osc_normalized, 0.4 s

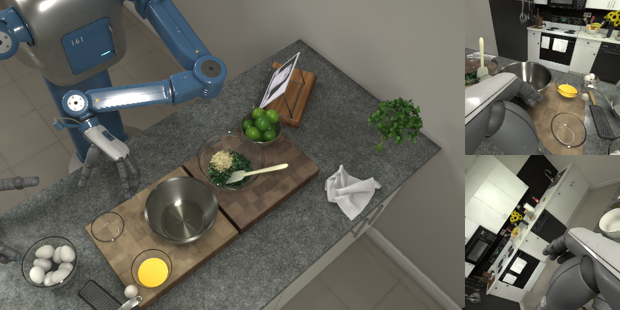R 746 -461 511, 68 71 -16, 67 -70 -23, 136, tips 21 -16 175, 30 148 177, 6 149 178, -18 150 173, -40 147 146. L 603 -234 190, 38 -49 -78, -79 -61 0, 135, tips 21 12 176, 30 -145 178, 5 -145 178, -18 -146 173, -39 -144 147. Camera 1332 -397 1390, -40 39 -83, 64 76 5

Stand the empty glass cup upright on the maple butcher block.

[-0.001, 0.003, 0.002, 0.000, 0.000, 0.000, -1.00, 0.000, 0.000, 0.000, 0.000, 0.000, 0.000, 0.000, 0.000, 0.000, 0.000, 0.000, 0.000, 0.000, 0.000, 0.000, -0.351, 0.438, 0.088, -0.198, -0.122, -0.323, -0.99, 0.000, 0.000, 0.000, 0.000, 0.000, 0.000, 0.000, 0.000, 0.000, 0.000, 0.000, 0.000, 0.000, 0.000, 0.000]
